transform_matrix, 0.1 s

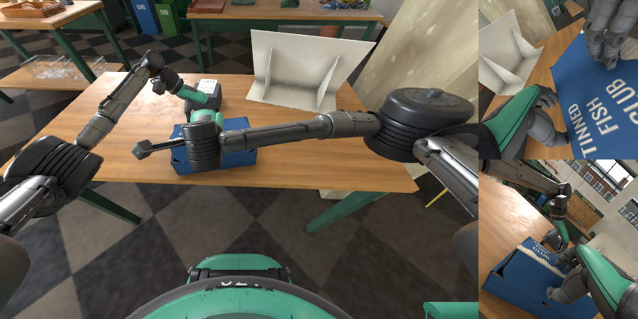R 456 96 929, 32 5 -95, 93 17 32, 46, tips 15 15 125, 21 76 125, 4 76 125, -13 77 122, -28 78 110. L 602 134 864, -13 -3 -99, -25 97 1, 65, tips 14 -7 124, 21 -86 125, 4 -87 125, -12 -87 122, -28 -89 109. Base. Head 0 46. Camera 142 0 1264, 58 0 -81, 0 -100 0
right matrix: -0.175 0.932 0.318 0.456 0.985 0.167 0.049 0.096 -0.007 0.321 -0.947 0.929; gripper: 0.046; thumb: 0.015 0.015 0.125; index: 0.021 0.076 0.125; middle: 0.004 0.076 0.125; ring: -0.013 0.077 0.122; little: -0.028 0.078 0.110
left matrix: -0.959 -0.251 -0.133 0.602 -0.249 0.968 -0.027 0.134 0.136 0.007 -0.991 0.864; gripper: 0.065; thumb: 0.014 -0.007 0.124; index: 0.021 -0.086 0.125; middle: 0.004 -0.087 0.125; ring: -0.012 -0.087 0.122; little: -0.028 -0.089 0.109
base: 0.000 0.000 0.000
head: -0.001 0.801

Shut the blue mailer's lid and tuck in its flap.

right matrix: -0.174 0.897 0.407 0.447 0.985 0.161 0.066 0.095 -0.007 0.412 -0.911 0.909; gripper: 0.035; thumb: 0.015 0.019 0.125; index: 0.021 0.077 0.125
left matrix: -0.959 -0.250 -0.134 0.602 -0.249 0.968 -0.027 0.134 0.137 0.007 -0.991 0.864; thumb: 0.015 -0.007 0.124; index: 0.021 -0.087 0.125; middle: 0.004 -0.086 0.125; little: -0.028 -0.090 0.110
